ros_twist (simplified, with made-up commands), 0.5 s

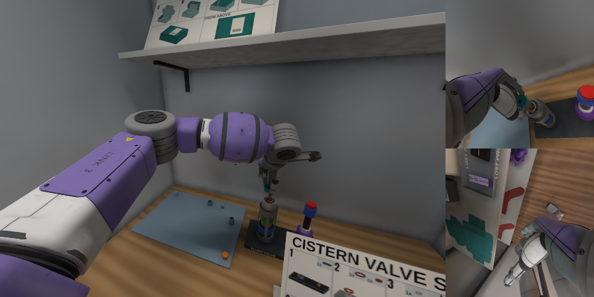R 140 -107 677, 11 99 -12, 17 -14 -97, 96, tips 15 -12 123, 21 106 124, 4 106 125, -13 107 122. L 610 171 1067, 0 0 -100, -84 -54 0, 29, tips 15 -25 124, 24 -68 125, 6 -69 125, -10 -41 58. Base. Head 35 20. Camera 158 53 1369, 77 54 -34, 57 -82 0

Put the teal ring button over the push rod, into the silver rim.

right_twist: {linear: {x: 0.000, y: 0.000, z: 0.000}, angular: {x: 0.00, y: 0.00, z: 0.00}}
right_gripper: {position: 0.096}
right_thumb: {thumb_x: 0.000, thumb_y: 0.000, thumb_z: 0.000}
right_index: {index_x: 0.000, index_y: 0.000, index_z: 0.000}
right_middle: {middle_x: 0.000, middle_y: 0.000, middle_z: 0.000}
right_ring: {ring_x: 0.000, ring_y: 0.000, ring_z: 0.000}
left_twist: {linear: {x: 0.005, y: -0.005, z: -0.005}, angular: {x: 0.00, y: 0.00, z: 0.00}}
left_gripper: {position: 0.014}
left_thumb: {thumb_x: -0.003, thumb_y: 0.001, thumb_z: 0.001}
left_index: {index_x: 0.000, index_y: 0.000, index_z: 0.000}
left_middle: {middle_x: 0.000, middle_y: 0.000, middle_z: 0.000}
left_ring: {ring_x: 0.000, ring_y: -0.002, ring_z: 0.000}
cmd_vel: {linear: {x: 0.000, y: 0.000}, angular: {z: 0.000}}
head: {pan: 0.00, tilt: 0.00}
